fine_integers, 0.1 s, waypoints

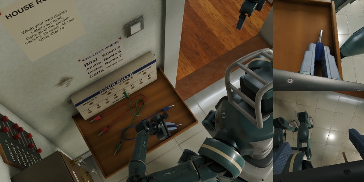R 247 -335 437, 0 0 -100, 0 -100 0, 110. L 300 118 17, -42 -56 -71, -81 59 1, 13. Base. Camera 108 535 1536, 28 -29 -92, -82 -57 -7
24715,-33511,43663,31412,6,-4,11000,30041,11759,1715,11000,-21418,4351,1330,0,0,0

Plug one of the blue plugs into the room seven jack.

24727,-33503,43663,31411,7,-4,11000,31835,10942,5396,13738,-20125,5472,32,-6,3,1
